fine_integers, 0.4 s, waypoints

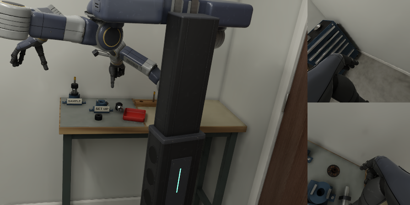R 562 -20 155, 1 -3 -100, 92 -40 2, 67, tips 15 -9 124, 15 101 125, 6 43 75, -10 40 66, -21 39 59. L 361 400 314, 11 -9 -99, -65 -76 0, 96, tips 15 12 123, 21 -106 124, 4 -106 125, -13 -107 122, -28 -104 102. Base. Camera -956 568 704, 81 -45 -37, -44 -89 11
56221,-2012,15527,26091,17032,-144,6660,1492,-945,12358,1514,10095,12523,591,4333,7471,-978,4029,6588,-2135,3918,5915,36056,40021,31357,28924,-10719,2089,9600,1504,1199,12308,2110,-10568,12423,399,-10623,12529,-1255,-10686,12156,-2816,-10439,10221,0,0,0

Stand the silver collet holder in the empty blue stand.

54918,-2799,16407,22593,19728,-249,3187,1498,1710,12428,1525,7767,12512,589,4336,7462,-981,4008,6591,-2115,3919,5919,36033,39974,31380,28936,-10726,2101,9600,1503,1199,12308,2111,-10568,12423,399,-10623,12529,-1256,-10686,12156,-2816,-10439,10221,26,10,0
